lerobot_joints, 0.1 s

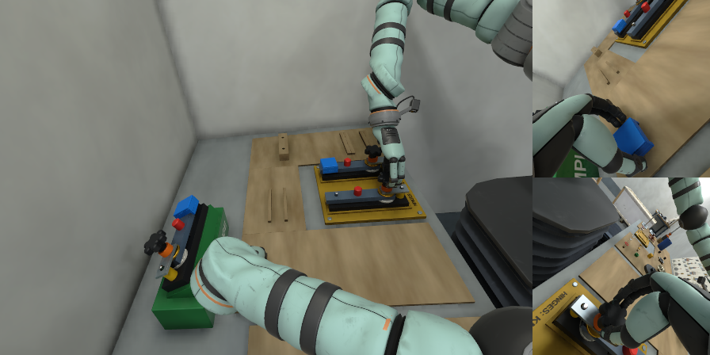R joints 107 87 -124 139 111 -24 -34, 312 -183 83, 0 0 -100, 4 100 0, 33, tips 13 16 104, 20 62 105, 6 62 105. L joints 77 22 -58 42 124 -78 -47, 606 28 23, 1 0 -100, 2 100 0, 53, tips 13 -6 105, 20 -72 105, 5 -72 105. Torso joints 221. Base. Camera 533 331 501, 9 -79 -60, -99 -2 -11
{"right_j1.pos": 106.7, "right_j2.pos": 87.1, "right_j3.pos": -124.0, "right_j4.pos": 139.0, "right_j5.pos": 111.3, "right_j6.pos": -24.2, "right_j7.pos": -33.7, "right_grip.pos": 41, "right_thumb_x.pos": 12.6, "right_thumb_y.pos": 16.1, "right_thumb_z.pos": 104.2, "right_index_x.pos": 20.0, "right_index_y.pos": 61.7, "right_index_z.pos": 105.0, "right_middle_x.pos": 5.8, "right_middle_y.pos": 61.6, "right_middle_z.pos": 104.7, "left_j1.pos": 76.8, "left_j2.pos": 22.2, "left_j3.pos": -57.9, "left_j4.pos": 42.1, "left_j5.pos": 124.3, "left_j6.pos": -77.9, "left_j7.pos": -46.6, "left_grip.pos": 66, "left_thumb_x.pos": 13.0, "left_thumb_y.pos": -6.4, "left_thumb_z.pos": 104.5, "left_index_x.pos": 19.8, "left_index_y.pos": -72.3, "left_index_z.pos": 104.9, "left_middle_x.pos": 5.4, "left_middle_y.pos": -72.4, "left_middle_z.pos": 105.0, "t1.pos": 221.4, "forward.pos": 0.0, "left.pos": 0.0, "turn_left.pos": 0.0}

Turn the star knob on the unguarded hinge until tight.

{"right_j1.pos": 106.9, "right_j2.pos": 86.9, "right_j3.pos": -124.1, "right_j4.pos": 139.2, "right_j5.pos": 110.8, "right_j6.pos": -24.1, "right_j7.pos": -33.0, "right_grip.pos": 22, "right_thumb_x.pos": 14.0, "right_thumb_y.pos": 35.4, "right_thumb_z.pos": 99.3, "right_index_x.pos": 18.9, "right_index_y.pos": 51.8, "right_index_z.pos": 102.6, "right_middle_x.pos": 4.9, "right_middle_y.pos": 53.2, "right_middle_z.pos": 102.2, "left_j1.pos": 76.8, "left_j2.pos": 22.3, "left_j3.pos": -57.9, "left_j4.pos": 42.2, "left_j5.pos": 124.3, "left_j6.pos": -77.9, "left_j7.pos": -46.5, "left_grip.pos": 67, "left_thumb_x.pos": 12.2, "left_thumb_y.pos": -6.1, "left_thumb_z.pos": 103.7, "left_index_x.pos": 19.8, "left_index_y.pos": -72.5, "left_index_z.pos": 104.9, "left_middle_x.pos": 5.4, "left_middle_y.pos": -72.1, "left_middle_z.pos": 105.0, "t1.pos": 221.5, "forward.pos": 0.0, "left.pos": -0.1, "turn_left.pos": 0.0}
